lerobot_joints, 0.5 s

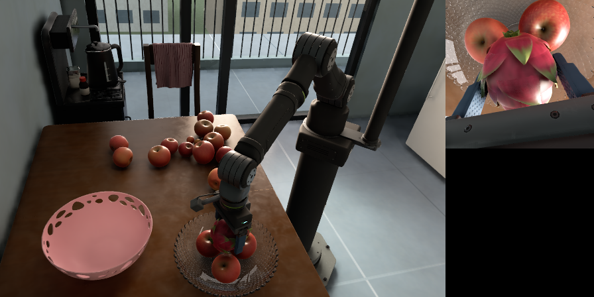R joints -87 61 49 0 69 26, 55 717 857, 0 0 -100, 88 -48 0, 88. Camera -196 1263 1569, 38 -72 -58, -85 -52 7
{"j1.pos": -87.2, "j2.pos": 61.2, "j3.pos": 49.4, "j4.pos": 0.0, "j5.pos": 69.3, "j6.pos": 26.1, "grip.pos": 80}

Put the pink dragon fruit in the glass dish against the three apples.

{"j1.pos": -87.2, "j2.pos": 61.7, "j3.pos": 49.7, "j4.pos": 0.0, "j5.pos": 68.4, "j6.pos": 26.1, "grip.pos": 77}
